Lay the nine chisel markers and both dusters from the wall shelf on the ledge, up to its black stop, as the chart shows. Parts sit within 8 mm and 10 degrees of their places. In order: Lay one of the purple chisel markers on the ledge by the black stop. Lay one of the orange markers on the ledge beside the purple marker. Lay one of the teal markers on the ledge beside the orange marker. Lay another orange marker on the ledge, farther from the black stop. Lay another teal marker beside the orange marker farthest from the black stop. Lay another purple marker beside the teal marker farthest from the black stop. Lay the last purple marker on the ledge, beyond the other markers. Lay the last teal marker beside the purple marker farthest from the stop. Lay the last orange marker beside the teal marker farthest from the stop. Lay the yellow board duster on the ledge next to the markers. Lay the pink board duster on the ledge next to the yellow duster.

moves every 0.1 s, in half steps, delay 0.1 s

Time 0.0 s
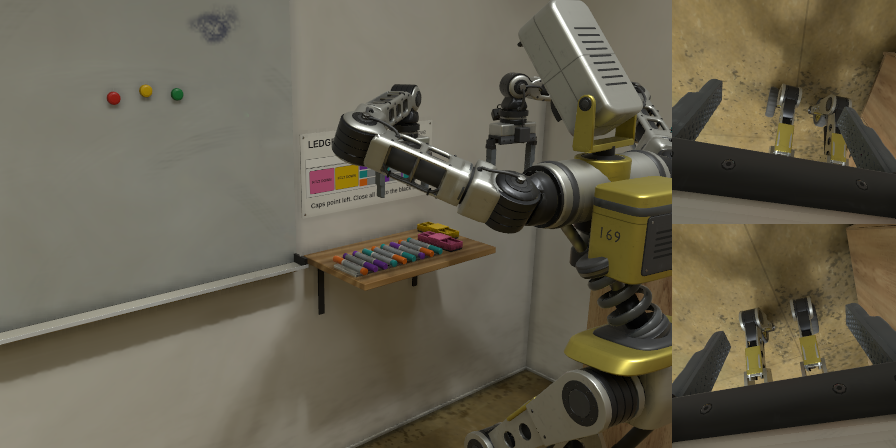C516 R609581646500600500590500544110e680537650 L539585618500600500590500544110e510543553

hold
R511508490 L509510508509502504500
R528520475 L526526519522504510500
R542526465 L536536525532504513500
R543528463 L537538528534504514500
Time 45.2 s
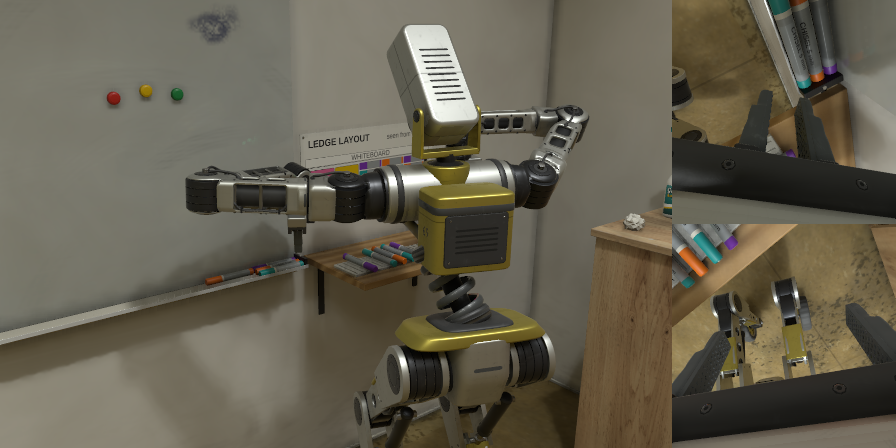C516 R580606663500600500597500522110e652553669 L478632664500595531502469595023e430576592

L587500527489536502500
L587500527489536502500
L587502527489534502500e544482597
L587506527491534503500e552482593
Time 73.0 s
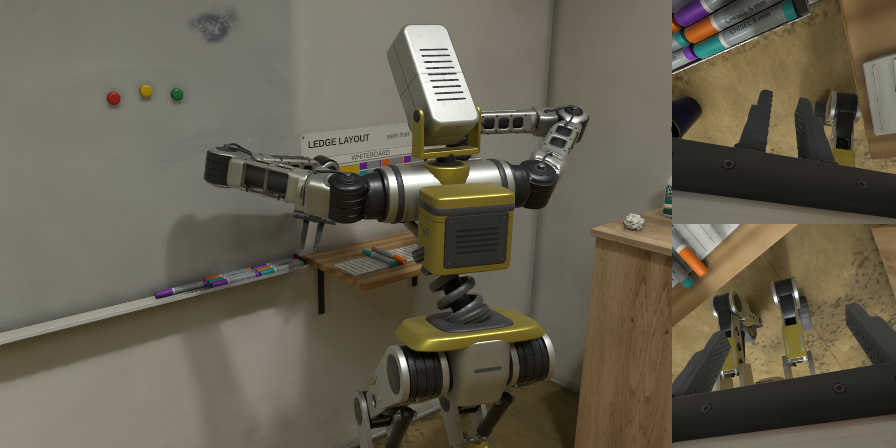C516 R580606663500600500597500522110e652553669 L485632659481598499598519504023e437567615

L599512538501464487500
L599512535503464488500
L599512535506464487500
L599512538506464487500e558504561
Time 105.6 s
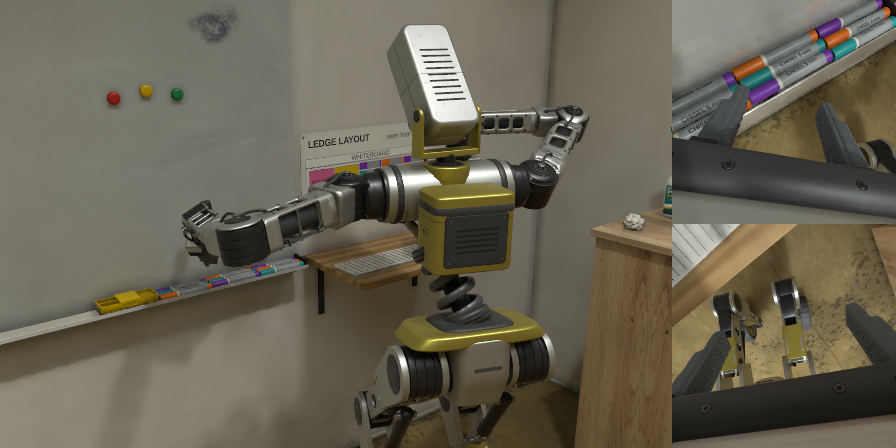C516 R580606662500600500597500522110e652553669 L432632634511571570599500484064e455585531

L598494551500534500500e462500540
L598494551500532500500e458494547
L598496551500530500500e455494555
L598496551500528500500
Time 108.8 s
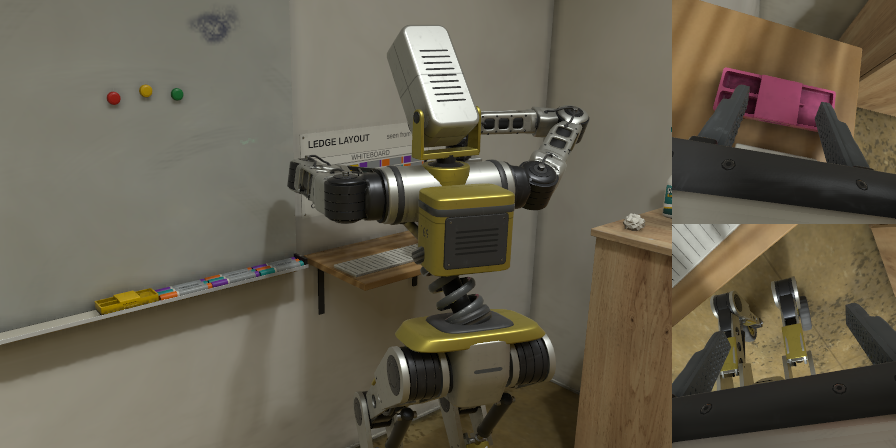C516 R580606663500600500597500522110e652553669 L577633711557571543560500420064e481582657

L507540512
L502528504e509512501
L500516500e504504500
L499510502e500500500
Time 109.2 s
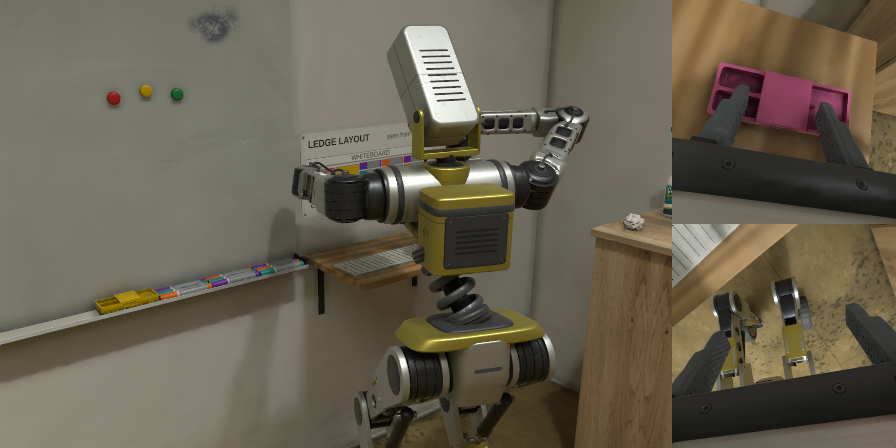C516 R580606663500600500597500522110e652553669 L578641713557571542560500420064e484587658

hold
L500498500
hold
L500500500500500500474
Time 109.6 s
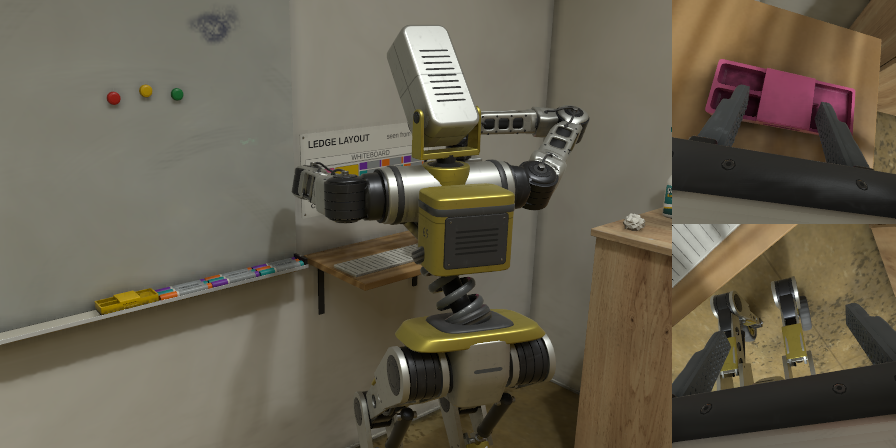C516 R580606662500600500597500522110e652553669 L578642713557571543560500420064e484587658

hold
hold
hold
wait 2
L500476500
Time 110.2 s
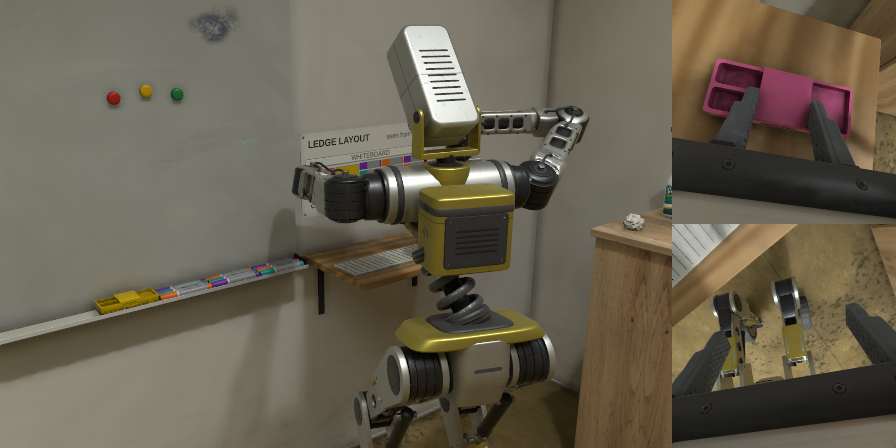C516 R580606663500600500597500522110e652553669 L578642713557571543560500420047e484587658

L498452499
L491438496
L479444489
L448464474500498500500
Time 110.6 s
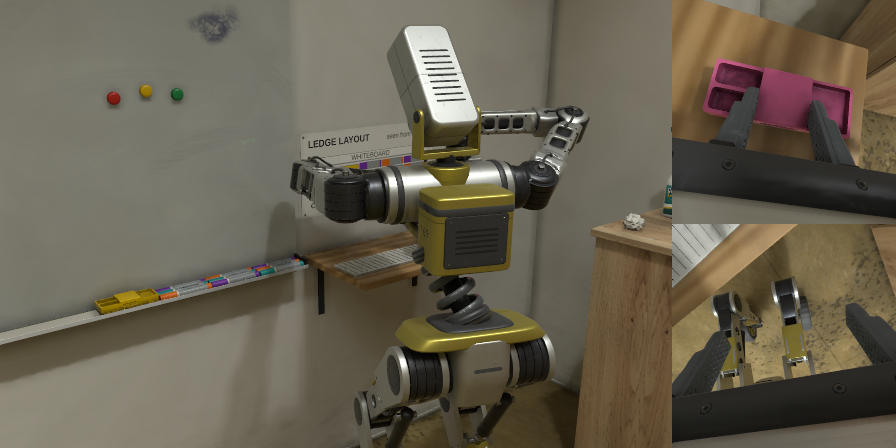C516 R580606663500600500597500522110e652553669 L577634713557571543560500420047e482582657

L419486455500496500500e416484465
L405498448500496500500e406490454
L403500447500496500500e410492444
L403504447498496499500e412496437
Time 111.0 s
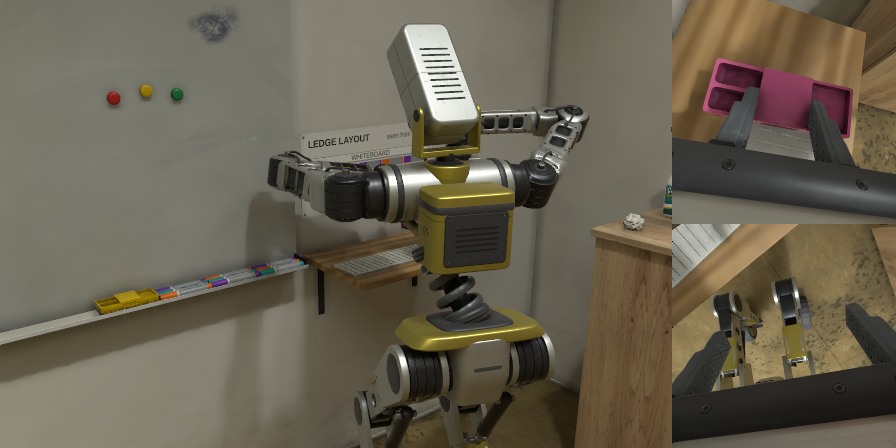C516 R580606663500600500597500522110e652553669 L562628705556570544562501421047e466578650

L403502447498496499500
L403500447
L403502447499496502500
L403500447499496502500
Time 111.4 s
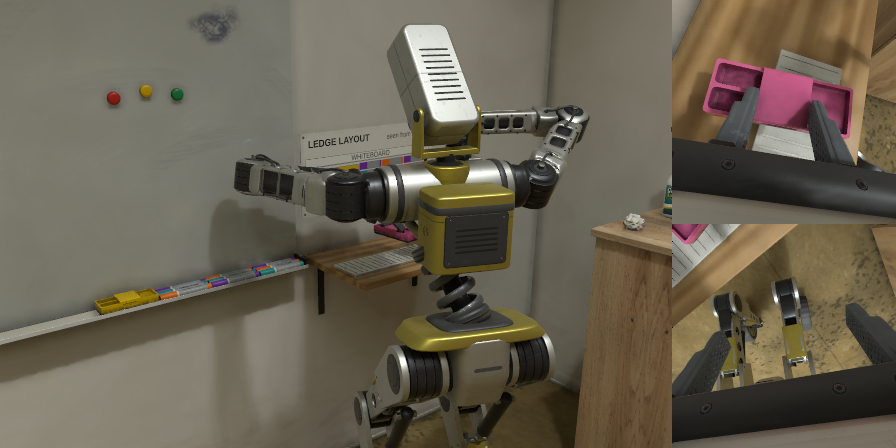C516 R580606663500600500597500522110e652553669 L541628693555570546564500423047e448578635

L403500447500496500500
L402500449500496500500e449496387
L402502449500494500500e458494380
L403502447498492499500
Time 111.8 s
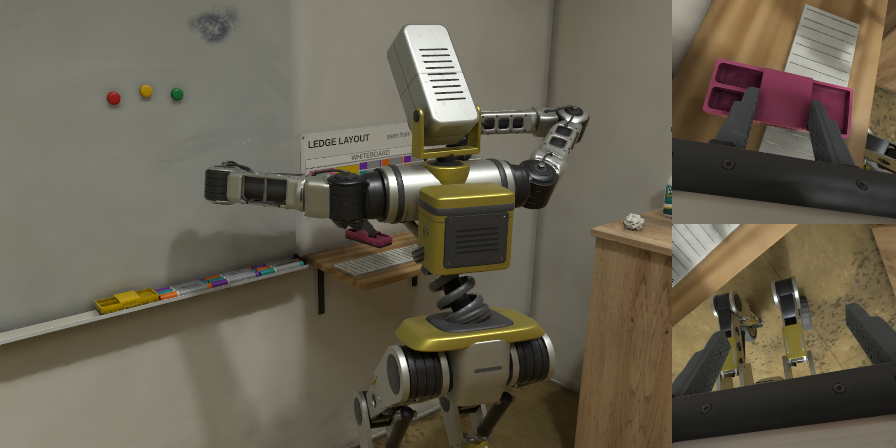C516 R580606662500600500597500522110e652553669 L520628681553570548567500426047e435577612

L403502447498492499500
L402502449499490502500
L402502449499488502500
L401502446500486500500
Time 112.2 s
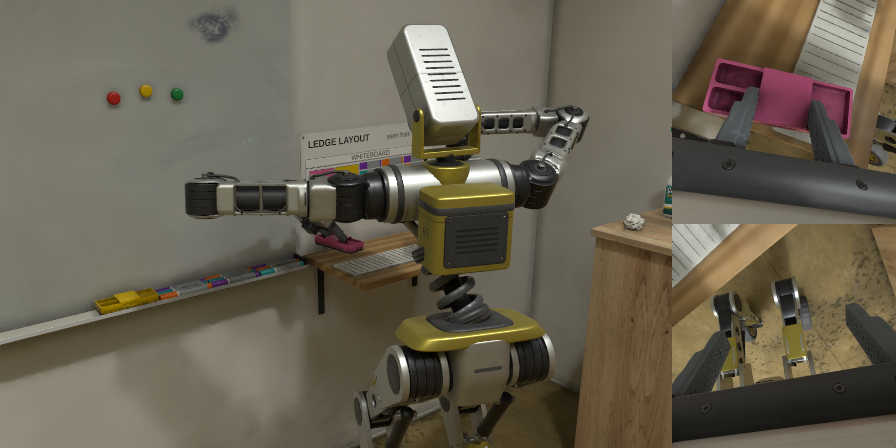C516 R580606663500600500597500522110e652553669 L499628670550570551571500430047e430579584

L401502446500486500500
L402502449500484500500e535514394
L402504449500484500500e540516404
L402504449500482500500e544518414
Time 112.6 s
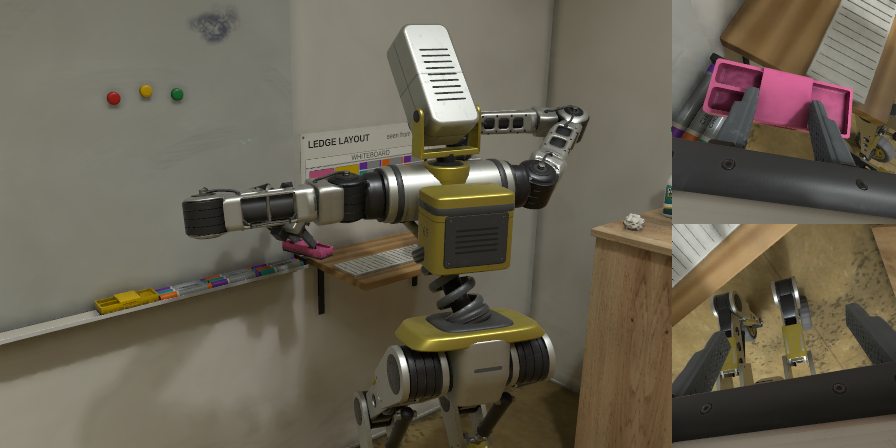C516 R580606662500600500597500522110e652553669 L478628658544570556579500438047e436582558

L403502447499480502500e545516427
L403502447497480501500e543514437
L402502449498478499500
L402504449500476500500
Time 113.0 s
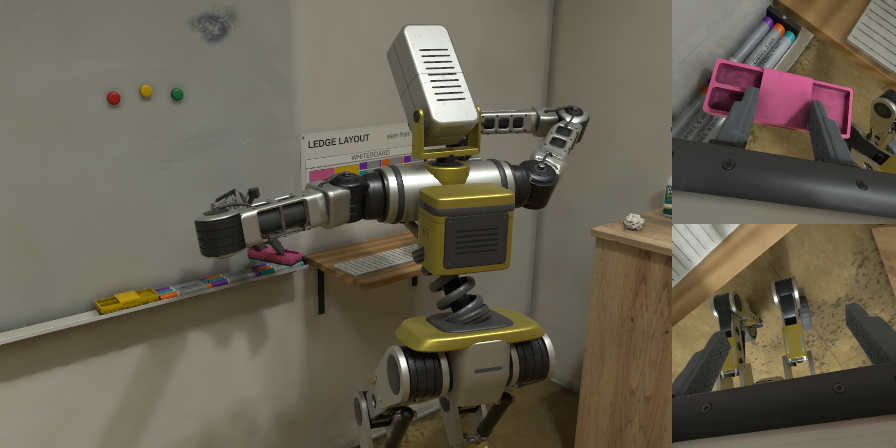C516 R580606663500600500597500522110e652553669 L457629647535571561587500450047e445585542

L403504447500476500500
L403502447500476500500
L404502450499474502500e524512477
L404504450499472502500
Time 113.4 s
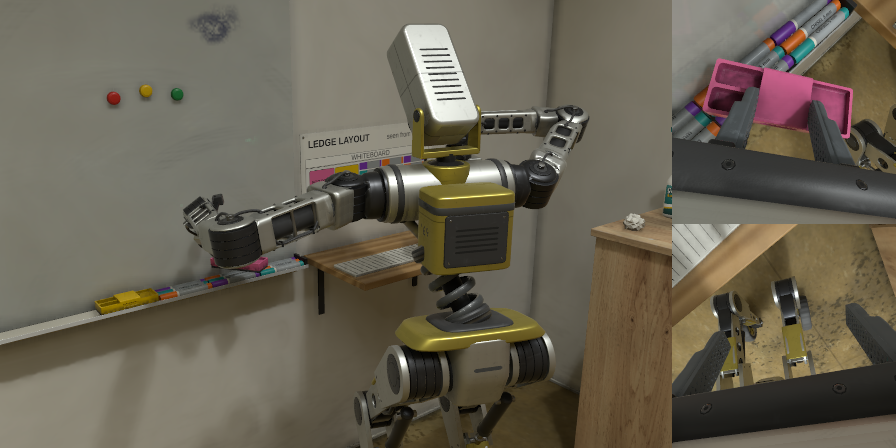C516 R580606662500600500597500522110e652553669 L436629635524570567594500466047e453587533

L404504450500472500500
L403502447500472500500
L403502447500470500500
L405504448499470502500
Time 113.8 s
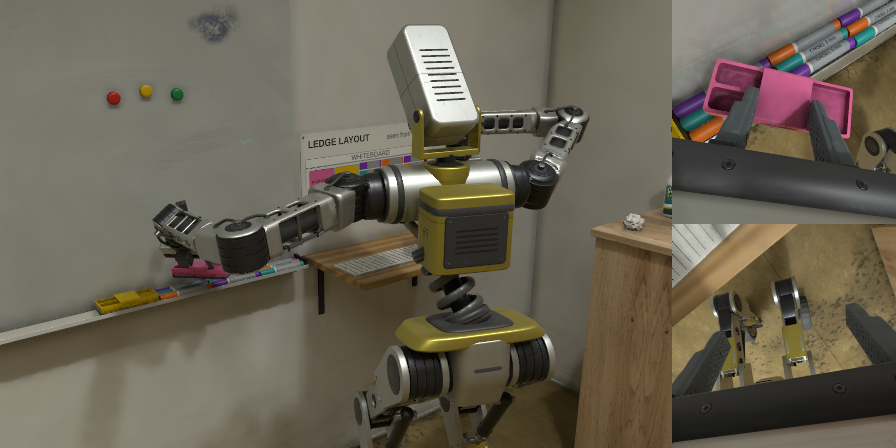C516 R580606663500600500597500522110e652553669 L415630624510571570599500486047e456588531

L404504450499470502500
L404504450500468500500
L405504448500468500500
L405502448500470500500
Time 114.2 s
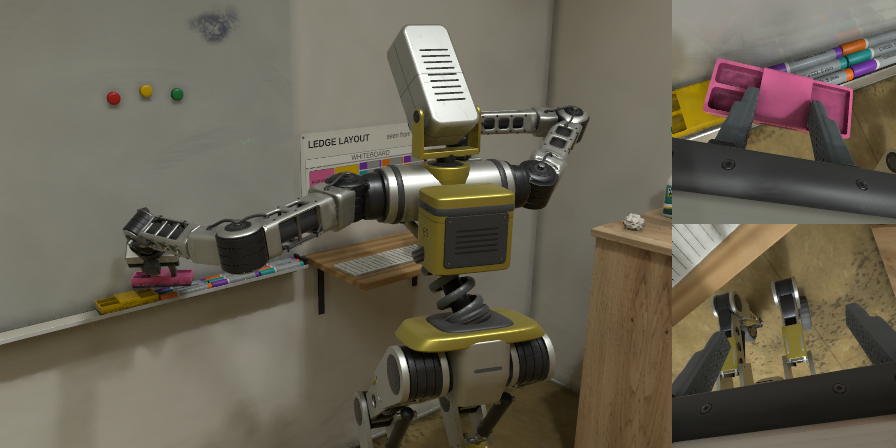C516 R580606663500600500597500522110e652553669 L394631612494571570600500509047e455588531

L402502449499470502500
L402504449499468502500
L402504449500468500500
L404504450500470500500
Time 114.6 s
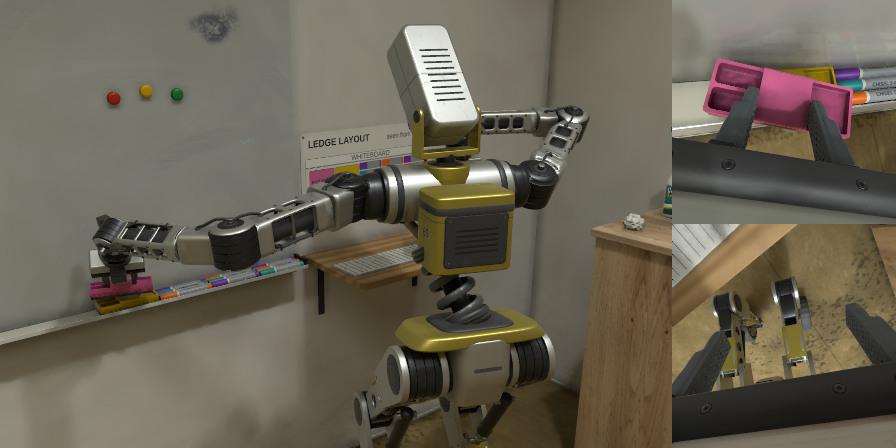C516 R580606663500600500597500522110e652553669 L373631601478571567595500532047e451588535

L405504451499470502500
L412502453499472502500
L423502460499476502500
L455502478499484502500
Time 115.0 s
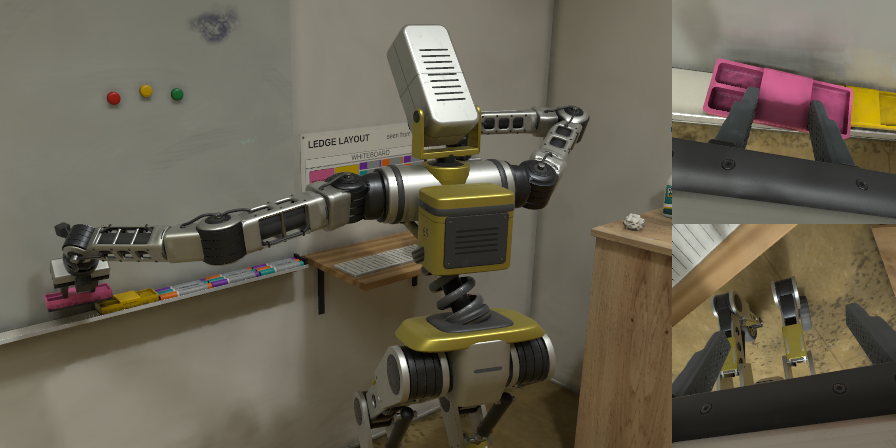C516 R580606662500600500597500522110e652553669 L353632590464571561586499551047e443588545

hold
L498500499
hold
hold
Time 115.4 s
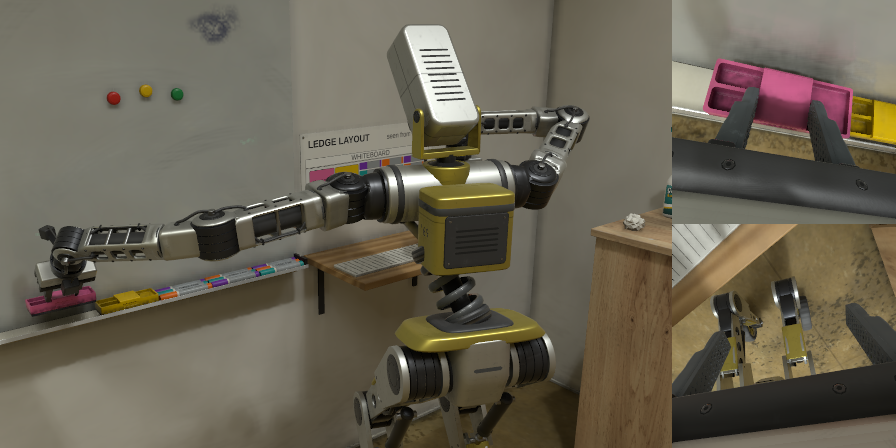C516 R580606663500600500597500522110e652553669 L347632587459571558582500557047e441588549

L496514507
L492530512
L493536515
L495534511
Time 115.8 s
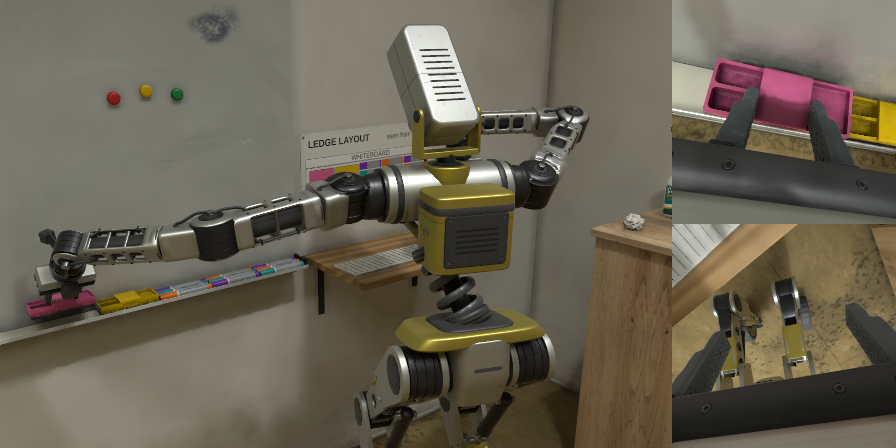C516 R580606663500600500597500522110e652553669 L346636588460571558582500557047e440589551

L497528508
L500522504
L505514503
L508510505
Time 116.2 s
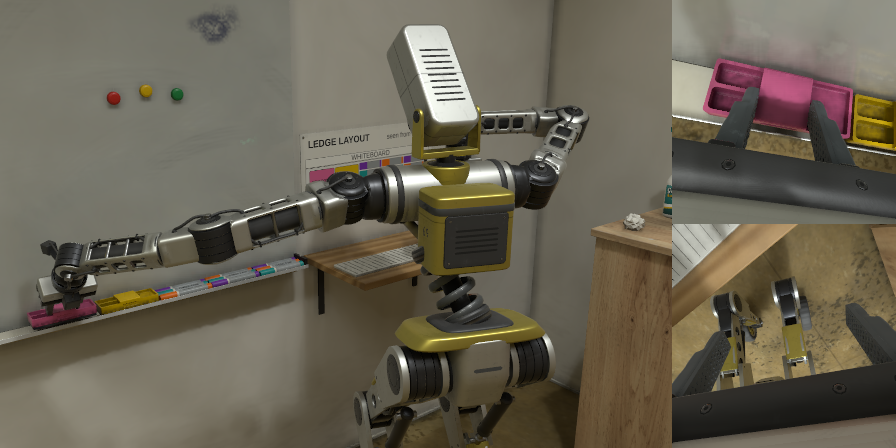C516 R580606663500600500597500522110e652553669 L345642590460571558582500557047e439592554

hold
L502502501501500498517
hold
hold
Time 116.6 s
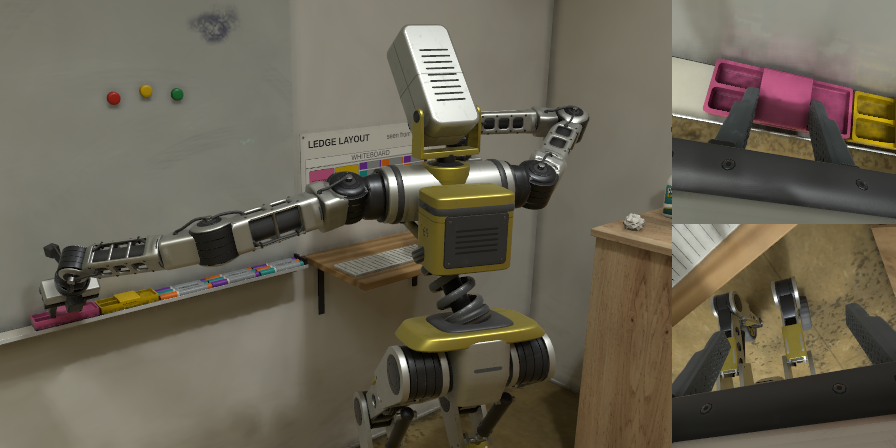C516 R580606663500600500597500522110e652553669 L346644590460571558582500557048e439592553

hold
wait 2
L509482489
L518462476
L529452466
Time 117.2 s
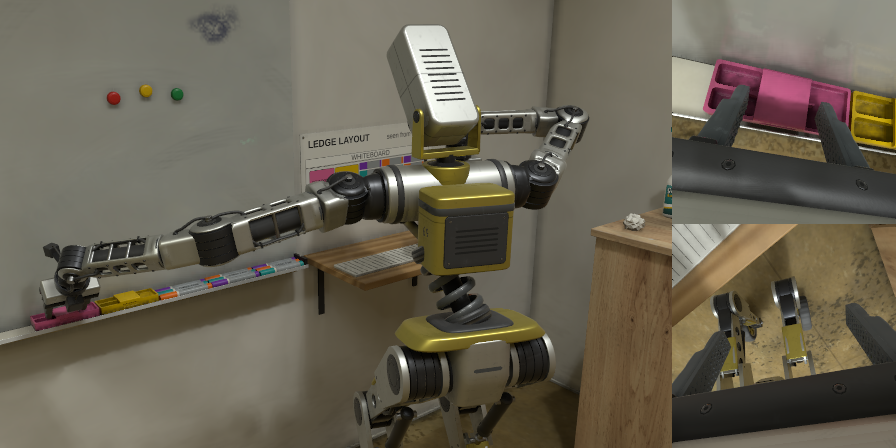C516 R580606663500600500597500522110e652553669 L347642590460571558582499557064e440592551

L539450466500500500540
L550446463500500500540
L557444463500500500526
L560446462
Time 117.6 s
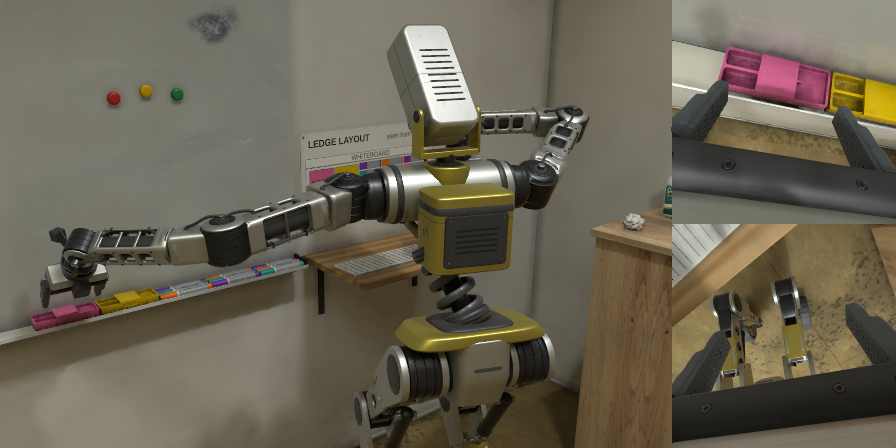C516 R580606663500600500597500522110e652553669 L355631582460571558582500557104e448587538

L555452462
L534470477
L512490493
hold
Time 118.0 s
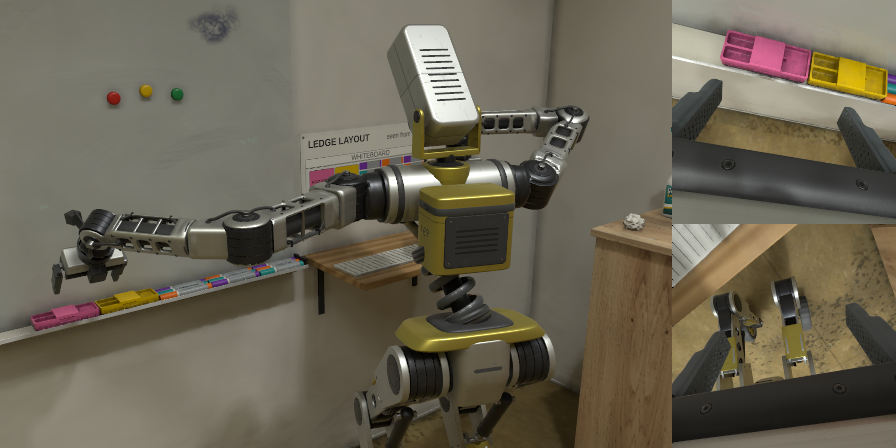C516 R580606662500600500597500522110e652553669 L366621575459571557582500558110e459583528

hold
hold
hold
hold
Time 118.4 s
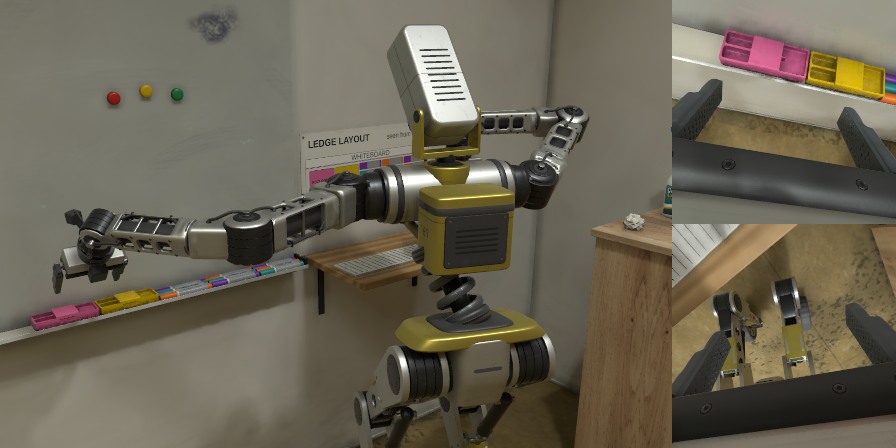C516 R580606663500600500597500522110e652553669 L366621575460571558582500557110e459583528

hold
hold
hold
hold
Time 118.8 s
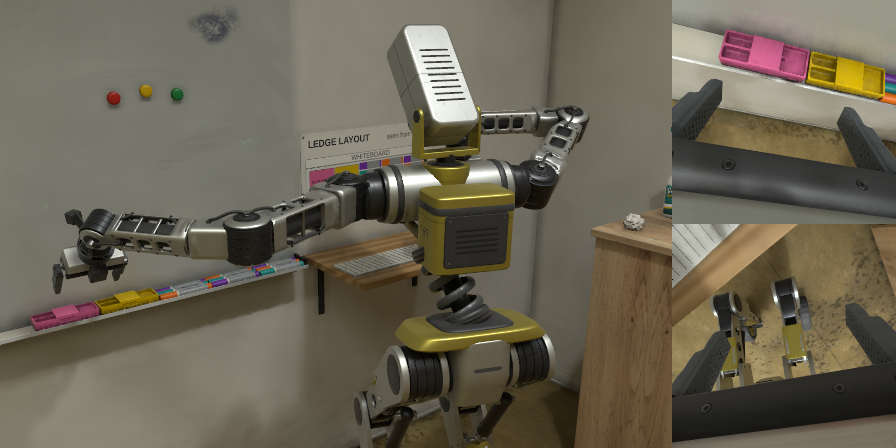C516 R580606663500600500597500522110e652553669 L366621575460571558582500557110e459583528

hold
hold
hold
hold
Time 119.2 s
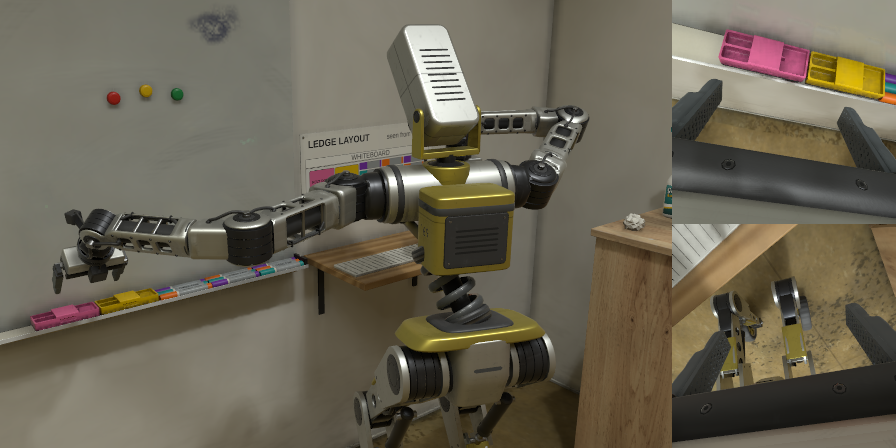C516 R580606663500600500597500522110e652553669 L366621575460571558582500557110e459583528

done
